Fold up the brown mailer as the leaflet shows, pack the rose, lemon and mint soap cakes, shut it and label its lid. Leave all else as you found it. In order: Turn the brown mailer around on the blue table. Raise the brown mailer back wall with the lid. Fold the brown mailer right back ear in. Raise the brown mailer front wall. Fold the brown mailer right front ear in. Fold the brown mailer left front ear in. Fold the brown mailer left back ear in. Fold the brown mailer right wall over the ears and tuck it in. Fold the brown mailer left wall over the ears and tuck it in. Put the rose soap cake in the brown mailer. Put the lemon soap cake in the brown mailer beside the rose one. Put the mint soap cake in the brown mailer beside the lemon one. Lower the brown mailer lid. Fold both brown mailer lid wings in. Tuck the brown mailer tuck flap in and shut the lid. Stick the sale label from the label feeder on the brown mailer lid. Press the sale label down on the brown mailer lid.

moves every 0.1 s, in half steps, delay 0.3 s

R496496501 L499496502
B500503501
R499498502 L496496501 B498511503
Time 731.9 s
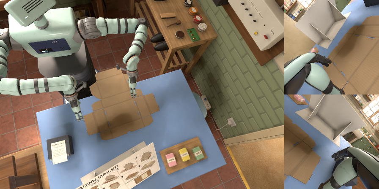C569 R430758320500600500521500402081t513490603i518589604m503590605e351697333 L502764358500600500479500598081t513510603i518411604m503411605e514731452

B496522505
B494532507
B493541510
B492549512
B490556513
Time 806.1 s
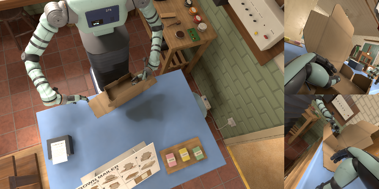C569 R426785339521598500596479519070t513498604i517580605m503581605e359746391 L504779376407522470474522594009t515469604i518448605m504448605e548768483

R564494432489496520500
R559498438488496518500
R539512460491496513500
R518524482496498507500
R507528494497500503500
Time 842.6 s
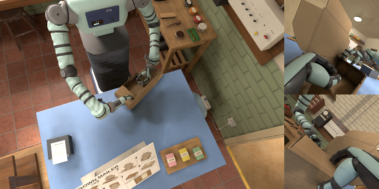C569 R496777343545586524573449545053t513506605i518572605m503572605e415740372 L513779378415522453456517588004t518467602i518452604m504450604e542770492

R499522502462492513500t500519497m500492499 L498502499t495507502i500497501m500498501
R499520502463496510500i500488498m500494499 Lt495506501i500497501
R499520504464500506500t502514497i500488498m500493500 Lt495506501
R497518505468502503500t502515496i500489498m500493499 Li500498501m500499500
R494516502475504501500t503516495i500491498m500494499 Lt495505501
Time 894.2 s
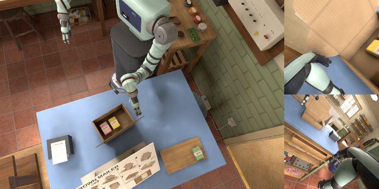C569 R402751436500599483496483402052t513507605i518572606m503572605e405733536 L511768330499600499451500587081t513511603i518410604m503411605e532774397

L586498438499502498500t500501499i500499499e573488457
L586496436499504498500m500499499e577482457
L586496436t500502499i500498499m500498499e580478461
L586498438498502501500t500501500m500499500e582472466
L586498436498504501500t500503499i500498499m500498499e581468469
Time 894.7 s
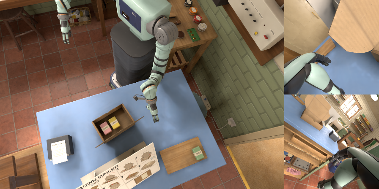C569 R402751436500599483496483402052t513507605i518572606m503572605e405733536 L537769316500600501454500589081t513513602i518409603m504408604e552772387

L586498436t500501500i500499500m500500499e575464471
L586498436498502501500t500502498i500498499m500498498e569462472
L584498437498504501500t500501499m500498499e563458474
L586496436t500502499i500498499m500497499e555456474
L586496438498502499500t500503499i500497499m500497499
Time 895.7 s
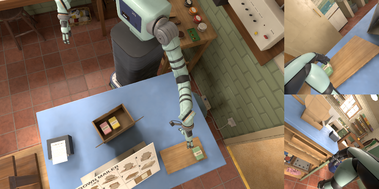C569 R402751436499599483496483402052t513507605i518572606m503572605e405733536 L584769280500600501459499591081t513518600i518404600m504403601e584749369

L562526455t500501499
L537518475
hold
L501498504499500498500
hold
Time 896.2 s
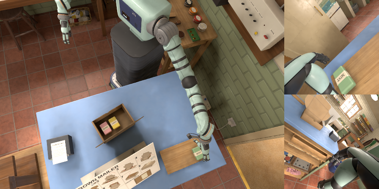C569 R402751436499599483496483402052t513507605i518572606m503572605e405733536 L603773265499600501461499592081t513520598i518402599m504401600e585736359

hold
L502532499
L502562499
L501560502
L501546504
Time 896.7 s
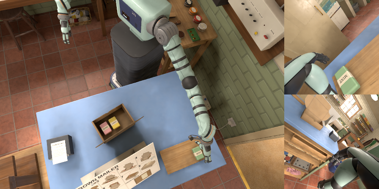C569 R402751436499599483496483402052t513507605i518572606m503572605e405733536 L604774265500600500461500592081t513520598i518401599m504401600e584737359

L501524504
hold
hold
L501496502t500498502i500505503m500504502
Lt500492505i500510506m500509505
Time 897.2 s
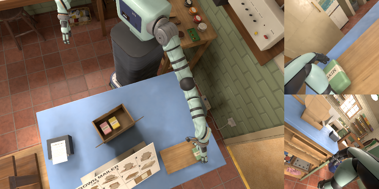C569 R402751436499599483496483402052t513507605i518572606m503572605e405733536 L604787265500600501461500592081t513520598i518401599m504401600e582738358

Lt500489506i500514506m500513505
Lt500489504i500514504m500512503
Lt500487502i500510501m500511501
Lt500489501i500494498m500512500
Lt500494500m500505500
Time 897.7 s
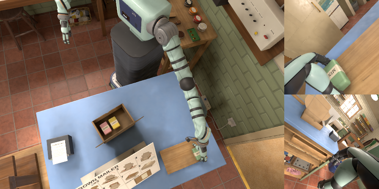C569 R402751436499599483496483402052t513507605i518572606m503572605e405733536 L604787264500600500461500592081t513510603i518415605m504413605e582738358

Lt500505499i500497500m499500500
Lt500504500i500512502m500501500
Lt500496501i500517502m500504500
L499490502t500484503i500521500m500510499
L499464502m500509500
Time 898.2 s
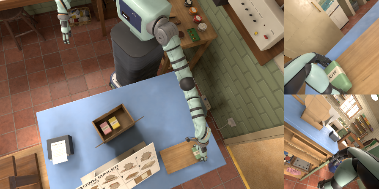C569 R402751436499599483496483402052t513507605i518572606m503572605e405733536 L604787264500600500461500592076t513506604i518415605m503420605e582738358

L499434504t500483503m500509500
L491414511m500507500
L477412521
L453440540500498500500t501483503
L431472557
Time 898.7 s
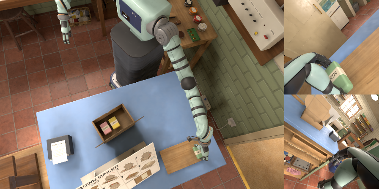C569 R402751435499599483496483402052t513507605i518572606m503572605e405733536 L603775265500600500461500592069t513506605i518424605m503424605e585738360

L422488563501498502500
L420494564502496501500
L418498565502496501500e478546531
L418498565
L419498566502498501500
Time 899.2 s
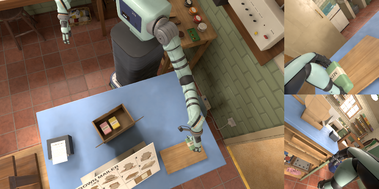C569 R402751436499599483496483402052t513507605i518572606m503572605e405733536 L585767279500600499459501591071t513507604i518424605m503424605e584750369

L418498565502496501500
L418498565
L418496563502498501500
L418498563502498499500
L418498565502496499500e430532526
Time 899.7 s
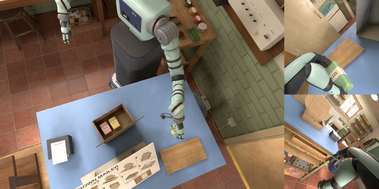C569 R402751436499599483496483402052t513507605i518572606m503572605e405733536 L563767297500600499457501590071t513507604i518424605m503424605e573763378

L418498565e427530527
L418498565502498501500e419526531
L417498565502498501500e414522535
L416498563502496499500t499482503e417516538
L418498563e420512541
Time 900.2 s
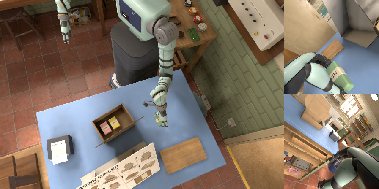C569 R402751436499599483496483402052t513507605i518572606m503572605e405733536 L540767314500600499454501589071t513507604i518424605m503424605e554772386

L417496559502498501500e424506540
L411498544502496501500
L405500523500494500500
L405500494500494500500
L408500468502494501500
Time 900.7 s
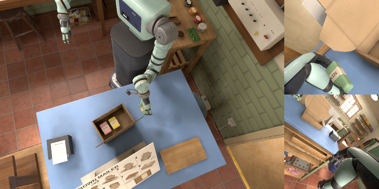C569 R402751436499599483496483402052t513507605i518572606m503572605e405733536 L517767329500600500451500587070t513506605i518424605m503424605e534774396

L414500452501494502500e451470451
L425506446499494502500e470470446
L449532458
L473560477501498502500
L489570491
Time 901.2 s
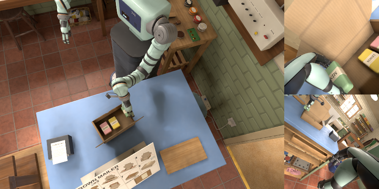C569 R402751436500599483496483402052t513507605i518572606m503572605e405733536 L492769321501600500446500584070t513506605i518424605m503424605e519767387

L499566498
L504554501e536510496
L504538499
L502518499
hold
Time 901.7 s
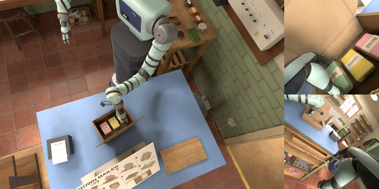C569 R402751436499599483496483402052t513507605i518572606m503572605e405733536 L488786317501600500445500583070t513506605i518424605m503424605e526768385

hold
Lt500491502i499506500m500504500
Lt500501500i500501500m500501500
Li500499500m500499500
L502500501t500501500i500498500m500498500
Lt500501500i500498500m500498500
Lt500502499i500497500m500497500
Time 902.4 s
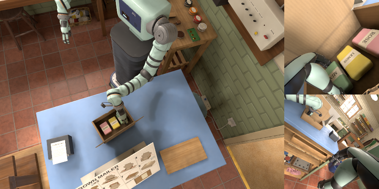C569 R402751436500599483496483402052t513507605i518572606m503572605e405733536 L487788317500600501445499583073t513509604i518423605m503423605e527768385

Lt500506497i500491500m500490500
Li500491499m500490500
Lt500502499i500494499
Lt500498501
L502476499t500496502
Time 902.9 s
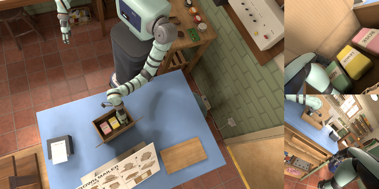C569 R402751436500599483496483402052t513507605i518572606m503572605e405733536 L488789317500600501445499583081t513513602i518413605m503413606e527769385

L502440499
L502418501
L501412502
L498426509498512501500i500501500e477488494
L493456525496536501500t500499501m500502500
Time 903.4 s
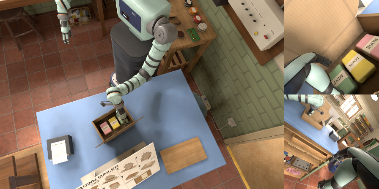C569 R402751436499599483496483402052t513507605i518572606m503572605e405733536 L488778317500600501445499583081t513510603i518411604m503411606e522767385

L491476534494552502500t500496501i500499500m501500500
L491482536494556502500t500497501i500502501m500503500
L489482536497558503500t500496501m500504500e552514494
L488482537497558503500e553510489
L488482537497556503500i500502500m500499500e551506488
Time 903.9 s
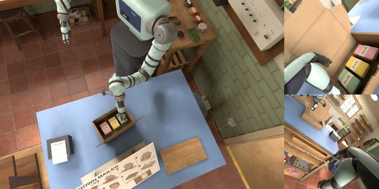C569 R402751436500599483496483402052t513507605i518572606m503572605e405733536 L485766324498600496476503597081t513508604i518412605m504412605e526768385

L488482537497558503500t500495501i500504501m500501500
L488482537497558503500t500498500i500500499m500502500
L488482537497558505500t500498500i500503500m500504500
L488482537497558505500t500498500i500503500m500505500
L489482536497558503500t500501500i500501500m500500499
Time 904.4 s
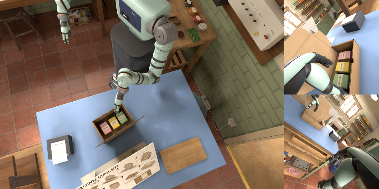C569 R402751436500599483496483402052t513507605i518572606m503572605e405733536 L481761334494600494530507595074t513503605i518417606m503415605e540770382

L489482536497556503500t500496501i500503501m500501500
L489482536497556505500t500500499i500501500m500502500
L488482537499558504500t500498499i500503499m500505500
L488482537497558503500t500499499i500502499m500505500
L487480535497558503500t500496500i500503500m500505500
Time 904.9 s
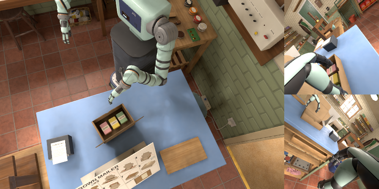C569 R402751436500599483496483402052t513507605i518572606m503572605e405733536 L477757344488599495575513565068t513500605i518420606m503419605e550768377

L487480535497558503500t500497500m500501500
L489482536497558503500t500493500i500505500m500502500e499488482
L488482537499558504500t500496500m500503500e491488482
L491484527499544504500t500495500e491488484
L497492513501520502500t500499500
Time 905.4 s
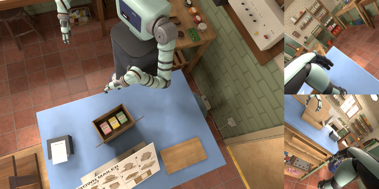C569 R402751436499599483496483402052t513507605i518572606m503572605e405733536 L473752354484599498598516515059t513496605i518425606m503424605e552764371

hold
Lt500501500
L501496502500500500500
hold
L502498499
B500499501
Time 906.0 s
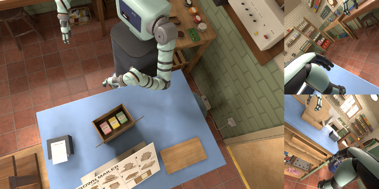C569 R402751436499599483496483402052t513507605i518572606m503572605e405733536 L472750357483598501598517496053t513493605i518428605m503427605e551762369

B502496506
B505492514
B507488521
B509484528
B511480536
